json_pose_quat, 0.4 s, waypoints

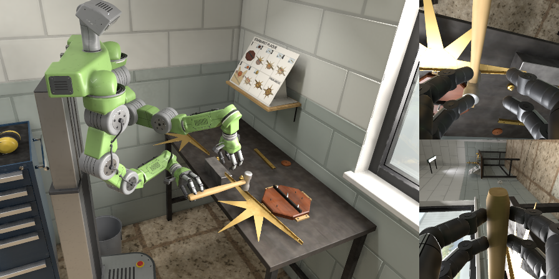R 415 -154 957, 45 -88 -13, -9 10 -99, 17, tips 17 -7 145, 18 26 146, -18 26 147, -18 -7 143. L 564 -91 1056, 13 18 -98, -46 88 10, 35, tips 18 26 147, 18 -25 147, -18 -25 147, -18 25 147. Base. Camera 205 -1317 1864, 18 86 -48, 98 -19 5
{"right": {"position": [0.415, -0.154, 0.957], "rotation": [0.142, -0.188, 0.726, -0.646], "gripper": 0.017, "thumb": [0.017, -0.007, 0.145], "index": [0.018, 0.026, 0.146], "middle": [-0.018, 0.026, 0.147], "ring": [-0.018, -0.007, 0.143]}, "left": {"position": [0.564, -0.091, 1.056], "rotation": [0.084, -0.234, 0.966, 0.072], "gripper": 0.035, "thumb": [0.018, 0.026, 0.147], "index": [0.018, -0.025, 0.147], "middle": [-0.018, -0.025, 0.147], "ring": [-0.018, 0.025, 0.147]}, "base": [0.000, 0.000, 0.000]}

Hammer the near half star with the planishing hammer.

{"right": {"position": [0.415, -0.154, 0.958], "rotation": [0.142, -0.193, 0.725, -0.645], "gripper": 0.002, "thumb": [0.019, 0.015, 0.131], "index": [0.018, -0.013, 0.127], "middle": [-0.018, -0.012, 0.128], "ring": [-0.018, 0.025, 0.123]}, "left": {"position": [0.579, -0.086, 0.987], "rotation": [-0.029, -0.235, 0.970, 0.059], "gripper": 0.048, "thumb": [0.018, 0.032, 0.147], "index": [0.018, -0.032, 0.147], "middle": [-0.018, -0.032, 0.147], "ring": [-0.018, 0.032, 0.147]}}
